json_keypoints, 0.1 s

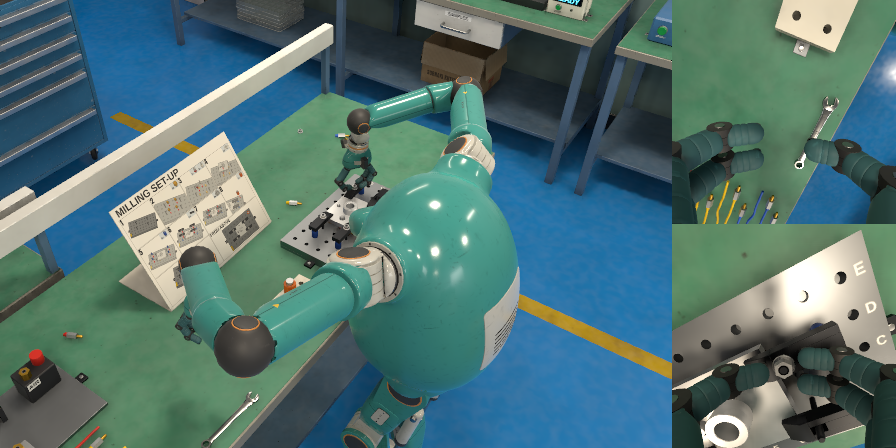R 381 -319 74, 4 0 -100, -39 -92 -2, 21, tips 0 -20 129, 12 19 130, -12 18 130. L 278 401 164, 1 0 -100, -95 -30 -1, 30, tips 0 24 130, 12 -23 131, -12 -23 131. Base. Camera -456 1009 1311, 42 -62 -66, -82 -57 1
{"right": {"points": [376.8, -319.6, 194.0, 389.4, -300.5, 74.5, 373.3, -338.2, 73.8], "thumb": [0.0, -20.0, 129.1], "index": [11.5, 18.6, 130.0], "middle": [-11.5, 17.6, 130.2]}, "left": {"points": [277.1, 400.8, 283.8, 254.3, 393.5, 163.5, 302.4, 408.6, 164.0], "thumb": [0.0, 24.4, 129.9], "index": [11.5, -23.2, 130.7], "middle": [-11.5, -23.1, 130.5]}, "base": [0.0, 0.0, 0.000]}

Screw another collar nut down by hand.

{"right": {"points": [376.8, -320.1, 194.5, 387.2, -299.4, 75.0, 375.5, -339.2, 74.3], "thumb": [0.0, -19.6, 129.1], "index": [11.5, 19.3, 130.0], "middle": [-11.5, 18.3, 130.2]}, "left": {"points": [277.1, 400.8, 283.6, 254.4, 393.5, 163.3, 302.4, 408.6, 163.9], "thumb": [0.0, 24.3, 129.9], "index": [11.5, -23.9, 130.6], "middle": [-11.5, -23.4, 131.2]}}
